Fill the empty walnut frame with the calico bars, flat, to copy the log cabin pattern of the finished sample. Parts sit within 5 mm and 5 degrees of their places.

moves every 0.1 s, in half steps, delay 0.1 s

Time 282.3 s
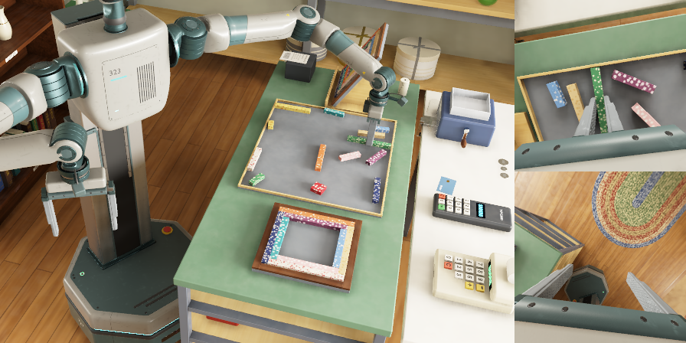C540 R408768512499600500402499478128e325718512 L617830696500600500474500403018e549736739

L497440487
L494428472
L488426440503500499500
L483430410505500498500e524486458
L477442383507500499500
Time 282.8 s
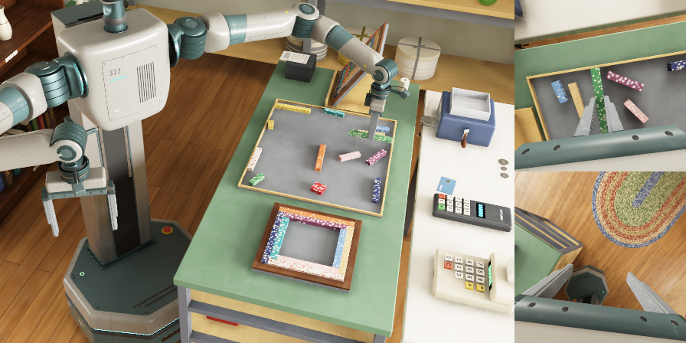C540 R408768512499600500402499478128e325718512 L617820692500600500474500403018e549734740

L471454367509500500500
L465470361511500501500
L460482358512500499500
L454490360512500499500
L450494360510500498500
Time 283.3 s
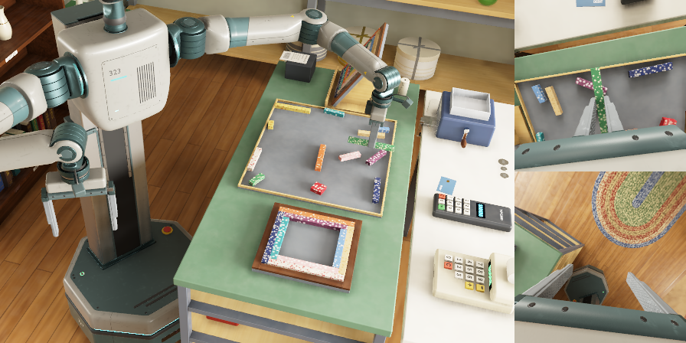C540 R408769512499600500402499478128e325718512 L612812666500600506474506404018e555733725

L444496364510500498500
L439498364510500498500e520500385
L435498368510500498500
L430496368510500498500
L426496373510500498500
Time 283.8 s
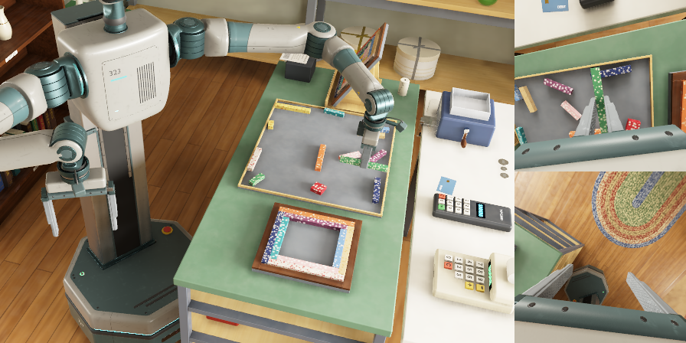C540 R408769512499600500402499478128e325718512 L601811638501599514474514404018e561733703

L420496374509500500500
L416498379511500501500
L412498381511500501500
L409500384512500499500
L405502387510500498500
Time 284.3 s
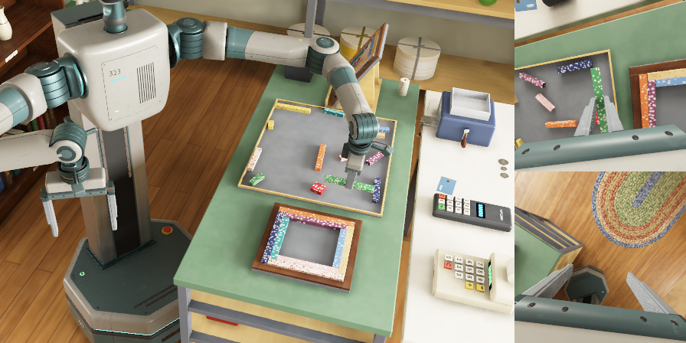C540 R408769512499600500402499478128e325718512 L586811612501598521474521406018e561734679

L401510391510500498500
L400518397510500498500
L406530407509500500500
L416538422507500499500e459520392
L436546445504500500500e466524422
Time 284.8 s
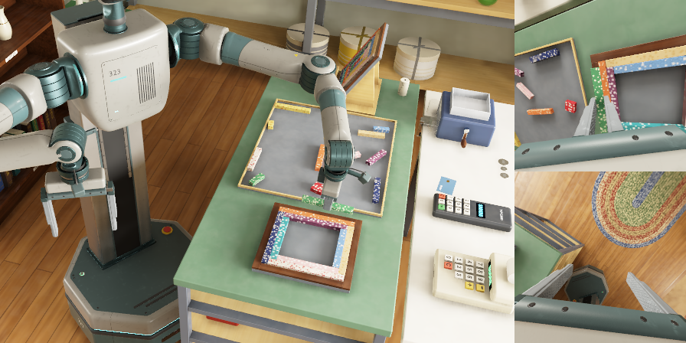C540 R408769512499600500402500478128e325718512 L567814589502596529475528408018e555737654

L457546465
L477532484
hold
hold
L499500502
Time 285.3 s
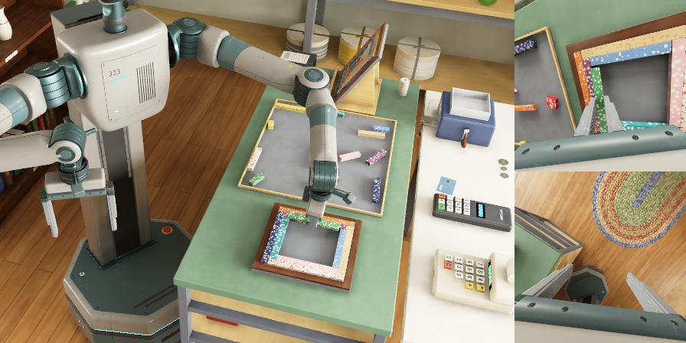C540 R408769512500600500402500478128e325718512 L558822581502595531475531408018e551741644

hold
hold
L498508504502500501500
L498516504
L501518503
L506512501
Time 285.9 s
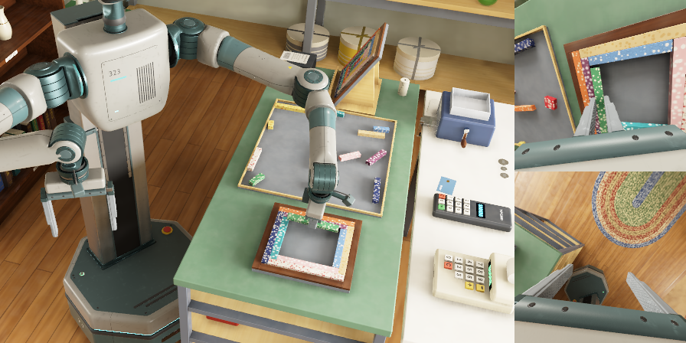C540 R408769512500600500402500478128e325718512 L558824581502595532475531408018e551742644

L506506501499500497500
L504504502498500495500
L501508503497500492500
L498512504497500492500
L498514504497500492500
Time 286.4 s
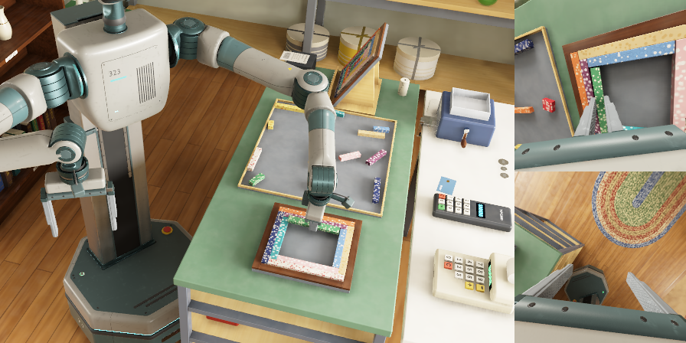C540 R408769512500600500402500478128e325718512 L559826581504595531476531408018e550743643

L496514503
L496512503498500495500
hold
hold
hold
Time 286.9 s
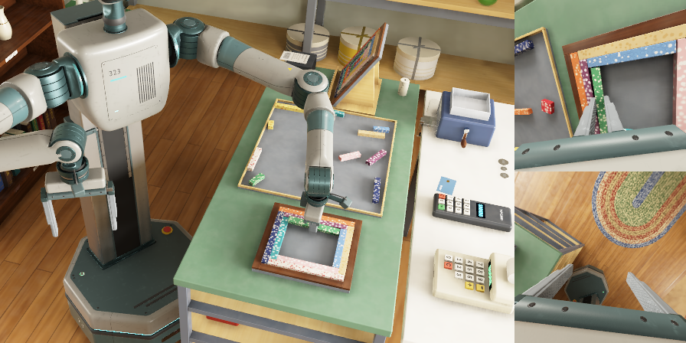C540 R408769512500600500402500478128e325718512 L559827581507595531476531408018e550743644

L497502501496500489500
L497500501495500484500
L495498502495500484500
L491500504
L491500504
